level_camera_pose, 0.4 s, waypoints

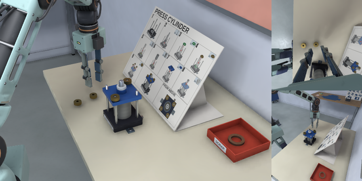R -157 587 1010, 0 100 0, 65 0 76, 37. Base. Camera 1474, -1 54 84, 100 1 0
R461647502500600500565500576037 B500500500

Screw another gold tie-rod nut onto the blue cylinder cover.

R459655504500600500525500597037
